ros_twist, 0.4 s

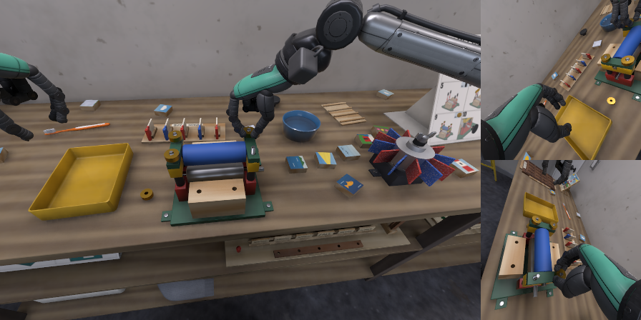R 481 -72 149, 0 0 -100, 52 85 0, 12, tips 17 35 123, 24 57 123, 6 67 126, -10 40 59, -21 40 54. L 470 281 198, 0 1 -100, -91 42 1, 37, tips 15 -20 124, 24 -72 125, 6 -73 125, -10 -40 66, -22 -39 60. Base. Head -7 36. Camera 159 -10 394, 70 -10 -71, -12 -99 2

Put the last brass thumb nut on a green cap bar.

right_twist: {linear: {x: -0.001, y: 0.000, z: 0.000}, angular: {x: 0.01, y: 0.00, z: -1.17}}
right_gripper: {position: 0.000}
right_thumb: {thumb_x: -0.008, thumb_y: -0.037, thumb_z: 0.019}
right_index: {index_x: 0.003, index_y: 0.018, index_z: 0.008}
right_middle: {middle_x: 0.001, middle_y: 0.014, middle_z: 0.008}
right_ring: {ring_x: -0.001, ring_y: 0.002, ring_z: -0.003}
right_little: {little_x: -0.001, little_y: 0.004, little_z: -0.006}
left_twist: {linear: {x: 0.000, y: 0.000, z: 0.000}, angular: {x: 0.00, y: 0.00, z: 0.00}}
left_gripper: {position: 0.037}
left_thumb: {thumb_x: 0.000, thumb_y: 0.000, thumb_z: 0.000}
left_index: {index_x: 0.000, index_y: 0.000, index_z: 0.000}
left_middle: {middle_x: 0.000, middle_y: 0.000, middle_z: 0.000}
left_ring: {ring_x: 0.000, ring_y: 0.000, ring_z: 0.000}
left_little: {little_x: 0.000, little_y: 0.000, little_z: 0.000}
cmd_vel: {linear: {x: 0.000, y: 0.000}, angular: {z: 0.000}}
head: {pan: 0.00, tilt: 0.00}
